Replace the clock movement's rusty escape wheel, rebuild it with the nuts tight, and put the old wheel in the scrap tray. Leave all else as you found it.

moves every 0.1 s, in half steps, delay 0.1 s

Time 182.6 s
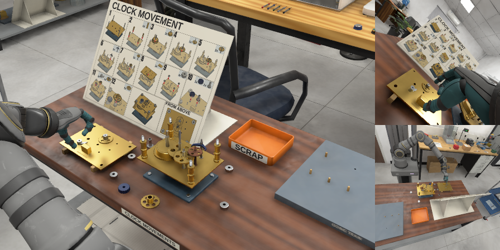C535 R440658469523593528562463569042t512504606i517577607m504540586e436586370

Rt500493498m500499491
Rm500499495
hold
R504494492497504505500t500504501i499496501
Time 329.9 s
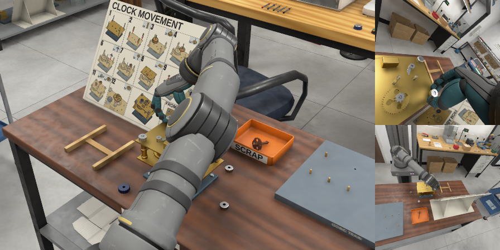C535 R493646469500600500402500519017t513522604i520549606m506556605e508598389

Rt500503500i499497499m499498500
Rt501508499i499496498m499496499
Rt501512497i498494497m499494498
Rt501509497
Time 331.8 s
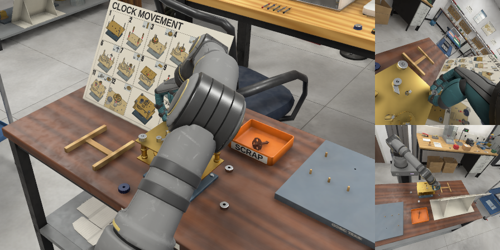C535 R492646469501600499442501581010t512526604i520547605m505552605e506578374

R505500496502634499500
R505500496502628499500t503511497m500495498
R505498496502624499500
R506498498502624499500
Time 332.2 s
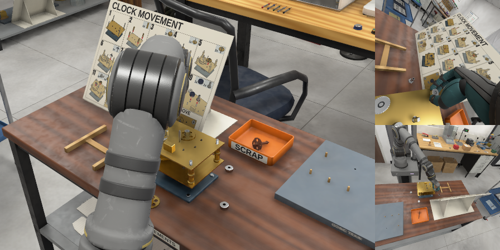C535 R492646469500600499505501600010t510528603i520547605m505553605e491570371

R506496498501628497500t505509498m500493497
R506496498501632497500
R506496498501638496500
R505498496500640494500
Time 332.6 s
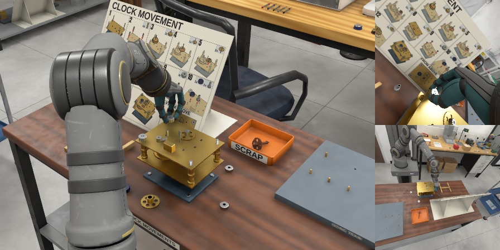C535 R492646469498600500571502570010t513528604i521548606m505552605e473570374

R503498497498638494500
R503498495499632496500
R501498496499620498500m500496499
R501498496499582498500
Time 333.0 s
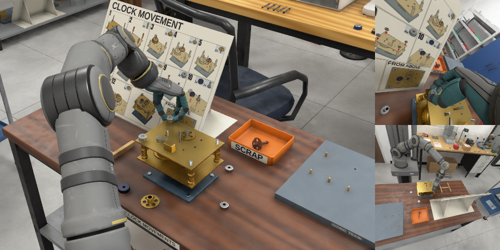C535 R493646469499600500600501497010t514526604i521548606m505551604e465584387

R501498496499542498500t500509497i498493497m500498499
Rt500503499i499498499m500499499
R501498496500496500500t500499500i500501500m500500499
R501498497500460500500t500499500i500501500m500501500
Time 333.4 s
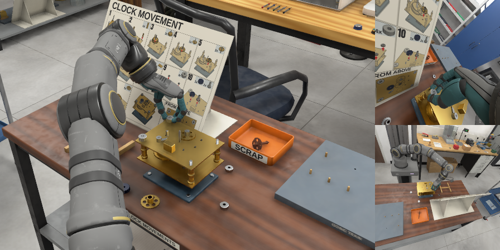C535 R493646469500600500596500470012t514526604i521549606m505551604e466596395

R501498497498422501500t500498500i500502500m500502500
R499500496498390501500t500498500i500502500m500503500
R499500496498372501500t500497500i500503500m500504500
R499500496500362500500t500497500i500503500m500501500
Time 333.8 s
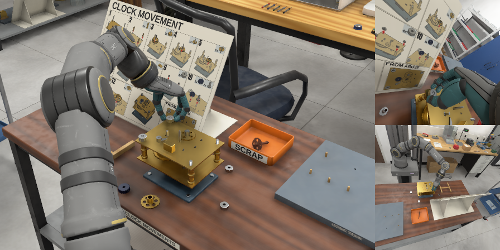C535 R493646469500600500599500514017t514523604i521551606m505553604e464585388

R499500496501358502500t500498500
R499500496501362502500t499501500i500505500m500501501
R499500496501368502500t499501500
R499498498503374501500i499503500
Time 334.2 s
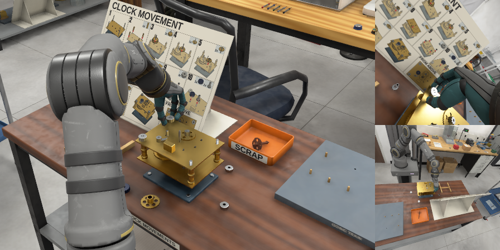C535 R493646469499600498559502581021t514521604i521555606m505555605e472571375

R502498499502378499500
R502498499502378499500m500501500
R500498500503372501500i500498499
R503496501503364503500t499500500e636566519
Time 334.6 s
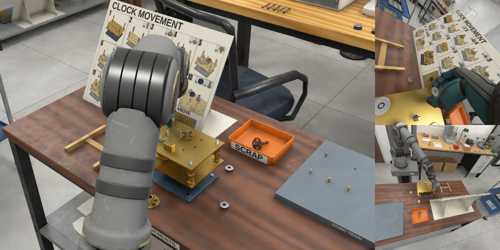C535 R492646468501600498492502600022t514522604i520558606m505556605e489569371

R503496503504360505500m500501501
R505494503504360505500
R504494501502364506500
R504498501501372504500t500502500i500499500m500498500
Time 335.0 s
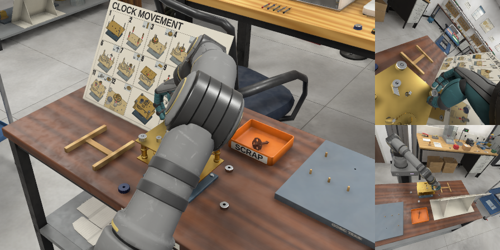C535 R492646469501600500423501564022t513522604i520556605m505557605e508582376

R504502499501408502500t500505500i500496500m500495500
Rm500495500
Rt500504500i500496500m500495500
R501498496t500499500i500496500m500494499
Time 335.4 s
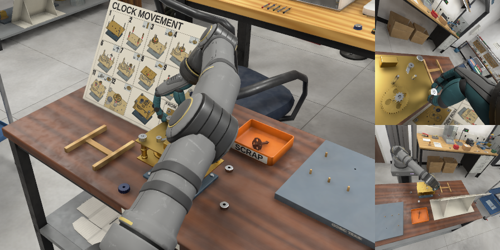C535 R493646469500600500402500519014t513526605i520552605m505552606e508599389

Ri500496500m500499499
Ri500496500
Rt500502499i500501500m500498499
Rt501507498i499498499m500495498
hold
Rt500507498i499497499m500494498
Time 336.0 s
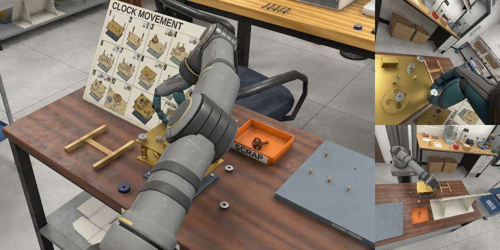C535 R493646469500600500402500519012t513526604i520550605m505552605e508599389

Rt500508498i500496499
Rt500509498m500493498
hold
Ri499497499
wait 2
R502498499500540500500
R502498499500580500500
R501498497500616500500
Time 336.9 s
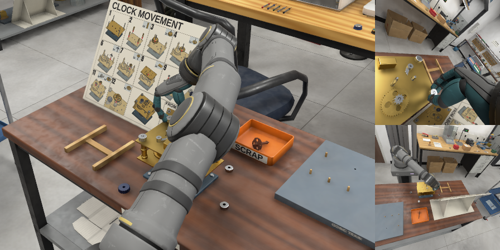C535 R493646469500600500404500529011t513526604i520550605m506551606e509597388

R501500497500630500500t501510497i499496499m499493497
R501500496500638500500t501511496
R501502496502640499500t501513496i499495498m499492496
R503500495502636499500
